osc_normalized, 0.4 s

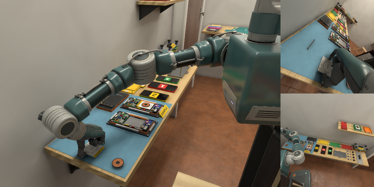R 557 65 804, -1 0 -100, -40 -92 1, 33, tips 15 13 110, 16 78 110, 7 44 70, -10 40 62, -21 40 56. Base. Camera 329 586 1325, 8 -87 -48, -100 -10 0

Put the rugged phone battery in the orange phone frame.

[-0.001, 0.000, 0.027, 0.000, 0.000, 0.000, 0.66, 0.000, 0.000, 0.000, 0.000, 0.000, 0.000, 0.000, 0.000, 0.000, 0.000, 0.006, -0.004, 0.000, 0.000, 0.000, 0.000, 0.000, 0.000]
